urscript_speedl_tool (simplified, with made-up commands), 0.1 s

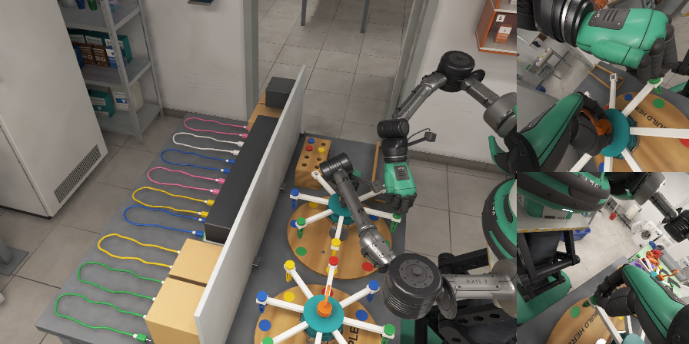R 381 857 766, 2 100 -2, 14 -2 -99, 0, tips 15 44 123, 23 51 125, 6 51 125, -10 43 57, -21 41 52. L 245 866 809, -2 100 0, -54 -1 -84, 23, tips 15 -25 124, 20 -62 125, 4 -63 125, -12 -57 122, -28 -60 109. Base. Camera 1023, 0 68 73, 100 1 0

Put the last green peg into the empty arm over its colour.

right: speedl(in_tool([0.005, 0.001, -0.035, 0.00, 0.00, 0.00]), a=5)
right: rq_move(189)
right: set_thumb([-0.003, -0.057, 0.007])
right: set_index([0.003, 0.043, 0.005])
right: set_middle([0.000, 0.034, 0.003])
right: set_ring([0.001, -0.006, 0.032])
right: set_little([0.000, 0.000, 0.000])
left: speedl(in_tool([0.000, 0.000, 0.000, 0.00, 0.00, 0.00]), a=5)
left: rq_move(234)
left: set_thumb([0.000, 0.000, 0.000])
left: set_index([0.000, 0.000, 0.000])
left: set_middle([0.000, 0.000, 0.000])
left: set_ring([0.000, 0.000, 0.000])
left: set_little([0.000, 0.000, 0.000])
set_base([0.000, 0.000, 0.00])
